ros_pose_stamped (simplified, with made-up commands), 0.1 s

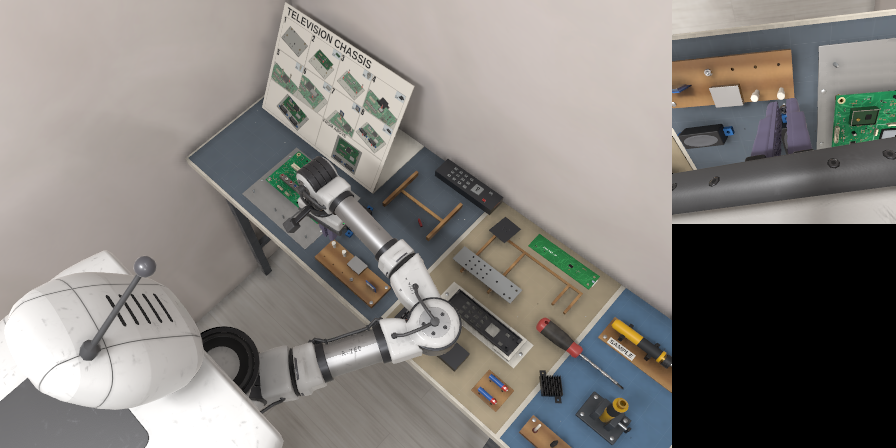R 612 160 80, -1 -1 -100, -12 99 -1, 8. Base. Camera 245 -395 1282, 28 41 -87, 70 -71 -10
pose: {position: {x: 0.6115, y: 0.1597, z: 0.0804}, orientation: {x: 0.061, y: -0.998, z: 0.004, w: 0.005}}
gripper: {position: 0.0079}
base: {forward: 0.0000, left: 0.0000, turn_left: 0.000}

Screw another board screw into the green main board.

pose: {position: {x: 0.6379, y: 0.2121, z: 0.0884}, orientation: {x: 0.127, y: -0.992, z: 0.000, w: 0.004}}
gripper: {position: 0.0000}
